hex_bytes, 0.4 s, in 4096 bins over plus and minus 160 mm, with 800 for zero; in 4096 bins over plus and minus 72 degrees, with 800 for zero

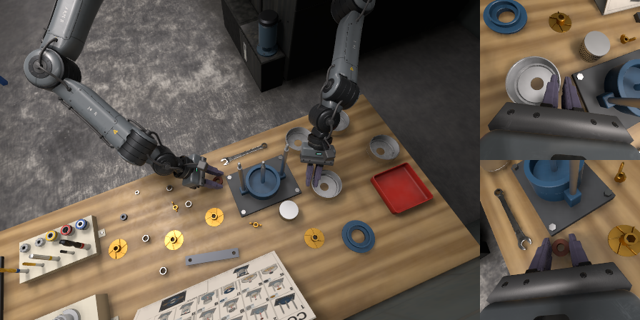R -130 802 302, 64 77 -1, -2 0 -100, 35. L 173 786 283, -10 77 -64, -99 0 15, 13. Base. Camera 821, -6 90 42, 100 7 0

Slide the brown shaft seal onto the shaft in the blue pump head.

81D7FF7E4800800800FFF80D7FD7F0800800800FF5800800800
